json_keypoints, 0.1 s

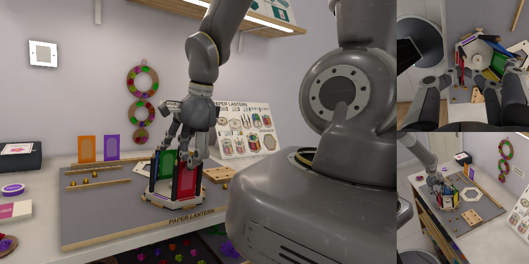R 395 -63 145, 12 -4 -99, 93 -35 12, 0, tips 0 -12 175, 30 103 174, 0 9 177, -30 102 174. Base. Camera 38 386 351, 58 -78 -21, -78 -61 10
{"arm": {"points": [381.3, -58.1, 264.6, 386.0, -59.4, 144.2, 404.6, -66.4, 146.7], "thumb": [0.0, -12.4, 175.0], "index": [30.3, 102.7, 173.6], "middle": [0.0, 8.5, 177.3], "ring": [-30.3, 102.4, 173.8]}, "base": [0.0, 0.0, 0.000]}

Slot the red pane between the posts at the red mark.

{"arm": {"points": [380.4, -57.8, 259.5, 385.1, -59.1, 139.2, 403.7, -66.1, 141.6], "thumb": [0.0, -3.8, 171.3], "index": [30.3, 107.8, 170.1], "middle": [0.0, -3.8, 171.3], "ring": [-30.3, 107.7, 170.2]}}
